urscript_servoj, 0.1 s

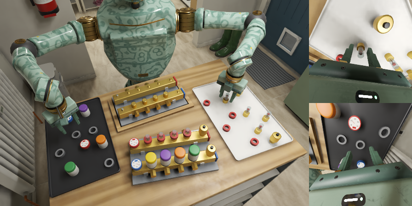R joints 119 49 -101 87 -117 112 -39, 572 -305 83, 0 0 -100, 64 -76 0, 52. L joints 121 72 -106 112 129 -107 28, 468 372 36, 0 0 -100, 71 71 -1, 41. Torso joints 216. Base. Camera 1056 15 767, -63 3 -78, 10 99 -4
servoj([2.0813, 0.8493, -1.7564, 1.5203, -2.0344, 1.9511, -0.6799]) # right
rq_move(135) # right
servoj([2.1128, 1.2569, -1.8569, 1.9470, 2.2545, -1.8657, 0.4849]) # left
rq_move(160) # left
set_torso([0.216])
set_base([0.000, 0.000, 0.0000])

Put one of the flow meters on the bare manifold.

servoj([2.0818, 0.8506, -1.7564, 1.5221, -2.0345, 1.9515, -0.6795]) # right
servoj([2.0747, 1.2586, -1.8578, 1.9520, 2.2069, -1.8197, 0.4667]) # left
set_base([0.000, 0.000, -0.0002])
